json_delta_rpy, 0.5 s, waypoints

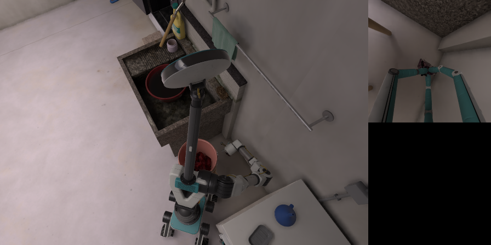R 643 -206 238, 36 4 -93, 58 -79 19, 3, tips 0 -12 195, 7 -1 198, -5 -2 199. Base. Camera -56 -149 2230, 39 19 -90, 27 -96 -9

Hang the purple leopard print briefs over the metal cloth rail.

{"arm": {"position": {"x": 1.4, "y": -0.2, "z": 61.9}, "rotation": {"roll": -0.2, "pitch": -0.3, "yaw": 0.0}, "grip": 0.37, "thumb": {"thumb_x": 0.0, "thumb_y": 28.6, "thumb_z": -12.6}, "index": {"index_x": -48.6, "index_y": -23.1, "index_z": -32.2}, "middle": {"middle_x": 49.3, "middle_y": -24.1, "middle_z": -33.4}}, "base": {"forward": -0.2, "left": -0.1, "turn_left": 0.0}}
